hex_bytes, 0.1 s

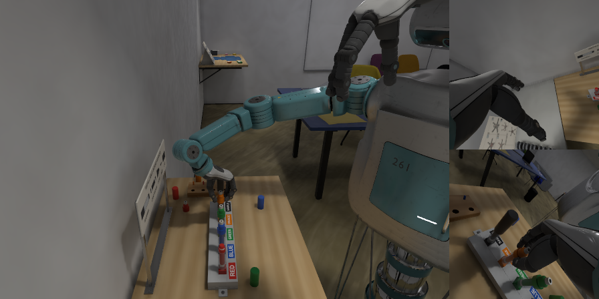R -15 543 775, 0 100 0, 95 0 32, 21, tips 15 26 125, 24 62 126, 7 62 126. L 189 82 382, 0 100 0, 85 0 53, 96, tips 15 12 123, 21 -106 124, 4 -106 125. Base. Camera 1465, 0 43 90, 100 1 0

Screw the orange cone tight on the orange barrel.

7FF8057FC8007FF823F5280B8547F37F67E27F77F37DF7FE800800800800800800000800800800800800800800800800800800800
